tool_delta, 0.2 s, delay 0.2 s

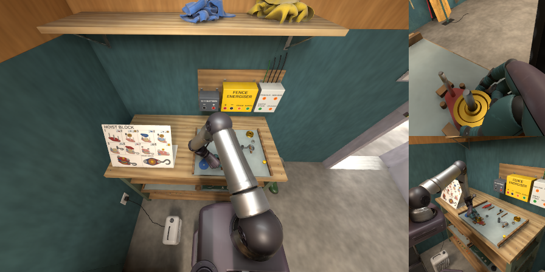R 128 822 442, 66 69 29, 38 2 -93, 34, tips 14 14 125, 14 79 125, 6 45 63, -10 43 56, -22 42 50. Base. Camera 864, 0 78 63, 100 0 0

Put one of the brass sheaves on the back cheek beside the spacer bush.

R501500499500500500501t500498500i500502500m500500500r500499500l500500500 B500500500
